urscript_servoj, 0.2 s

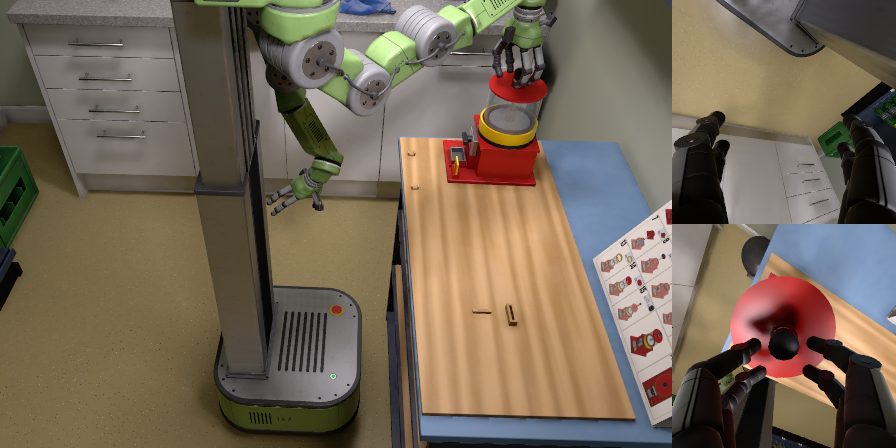R joints -38 48 47 14 50 -137 146, 556 162 1141, 3 -1 -100, 54 -84 2, 50, tips 18 -33 146, 18 33 146, -18 30 146, -18 -29 146. L joints -3 -48 52 22 147 64 -151, -2 257 611, -44 24 -87, -80 -55 25, 126, tips 18 74 147, 18 -74 147, -18 -74 147, -18 74 147. Torso joints 811. Base. Camera 176 -1183 1939, -2 71 -70, 100 4 1
servoj([-0.6550, 0.8309, 0.8180, 0.2400, 0.8766, -2.3835, 2.5519]) # right
rq_move(154) # right
set_thumb([0.018, -0.033, 0.146]) # right
set_index([0.018, 0.033, 0.146]) # right
set_middle([-0.018, 0.030, 0.146]) # right
set_ring([-0.018, -0.029, 0.146]) # right
servoj([-0.0492, -0.8365, 0.9121, 0.3839, 2.5667, 1.1171, -2.6400]) # left
rq_move(0) # left
set_thumb([0.018, 0.074, 0.147]) # left
set_index([0.018, -0.074, 0.147]) # left
set_middle([-0.018, -0.074, 0.147]) # left
set_ring([-0.018, 0.074, 0.147]) # left
set_torso([0.811])
set_base([0.000, 0.000, 0.0000])

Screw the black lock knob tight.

servoj([-0.6549, 0.8318, 0.8168, 0.2400, 0.8764, -2.3830, 2.5507]) # right
rq_move(156) # right
set_thumb([0.018, -0.033, 0.147]) # right
set_index([0.018, 0.032, 0.146]) # right
set_middle([-0.018, 0.031, 0.146]) # right
set_ring([-0.018, -0.032, 0.146]) # right
set_base([0.000, 0.000, -0.0002])
